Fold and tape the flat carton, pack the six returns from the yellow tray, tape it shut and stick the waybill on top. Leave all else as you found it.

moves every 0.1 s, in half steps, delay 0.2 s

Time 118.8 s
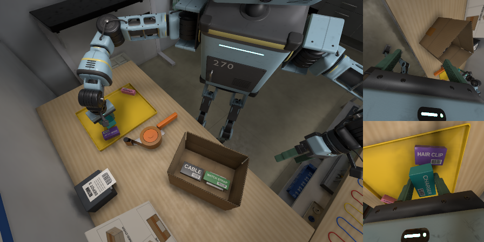C558 R411674351492599510432502427050e422600420 L589639294453588493413453489108e680612332

R598440432491488489500e511476462
R600444433493488490500
R602448434494488492500
R604454436495488495500
R606456437495488495500
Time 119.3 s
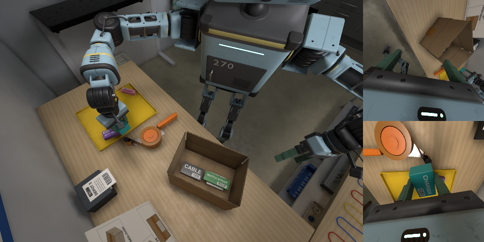C558 R435660335499600504440503420050e426594409 L589639294453588493413453489108e680612332

R607458437495490496500e534476433
R607460439496490499500e541474429
R608462441498490501500e548478426
R611464440499490502500e560476420
R610470444501490504500
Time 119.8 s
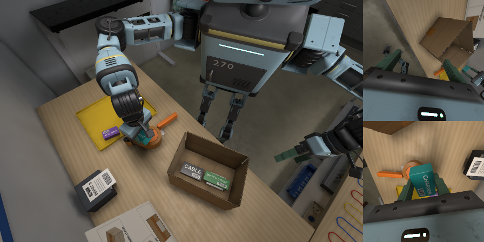C558 R465649318501600500449501414050e436588390 L589639294453588493413453489108e680612332

R610472444502490509500
R609476446504490514500
R610478448507488519500
R605484453509490521500
R597492459509494519500
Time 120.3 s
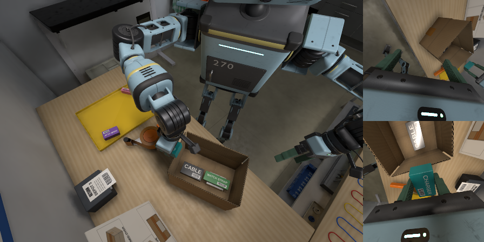C558 R495642304490599504457500410050e460583367 L589639294453588493413453489108e680612332

R575504471507496512500
R551512483
R523510494
R506504500
hold
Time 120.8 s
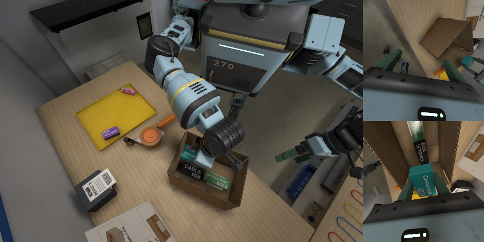C558 R512642297481598509460500408050e482585357 L589639294453588493413453489108e680612332

hold
R499524502
R499554502
R497586503
R497608503
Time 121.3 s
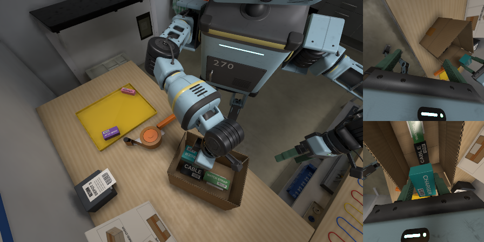C558 R512648297481598509460500408050e481587357 L589639294453588493413453489108e680612332

R499624504
R501624502
R500608500
R500588500
R500558500
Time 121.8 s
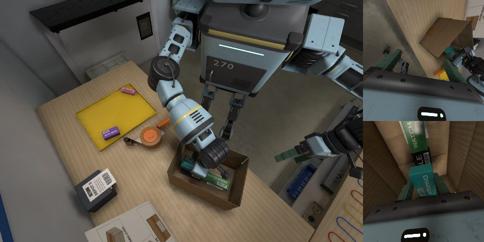C558 R512679298481598509460501408050e482605355 L589639294453588493413453489108e680612332

R500532500
R500512500
hold
hold
hold
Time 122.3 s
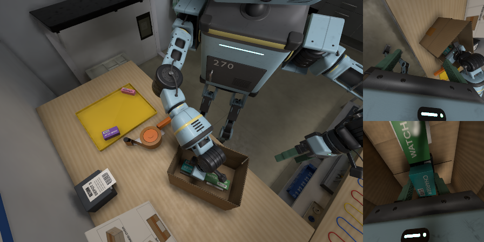C558 R512687298480598509460500408050e484609355 L589639294453588493413453489108e680612332

R500500500
hold
hold
hold
R500500500
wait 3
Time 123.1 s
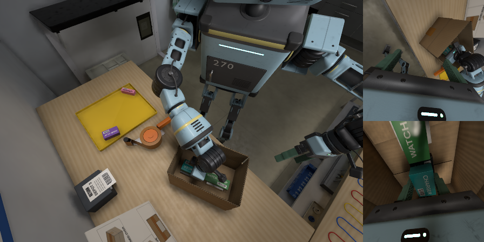C558 R512687298481598509460500408050e484609355 L589639294453588493413453489108e680612332

R500500500500500500518
hold
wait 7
R500490500
R502472501
R500442500
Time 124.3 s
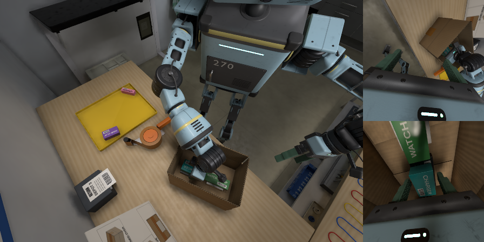C558 R512687298481598509460500408068e484609355 L589639294453588493413453489108e680612332

R500410500
R500388500
R500380500500500500506
R479386494500496500500
R448398487502488501504
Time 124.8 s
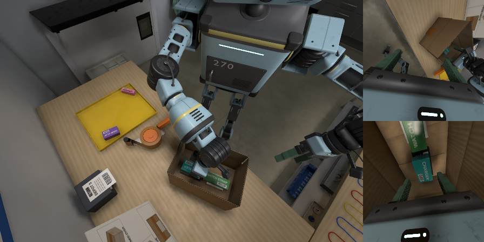C558 R512665298481598508460500408070e480595356 L589639294453588493413453489108e680612332

R420426490502468501500
R405456496502442499503
R399480504506428500500
R395492510506424502503
R391502517508422502500
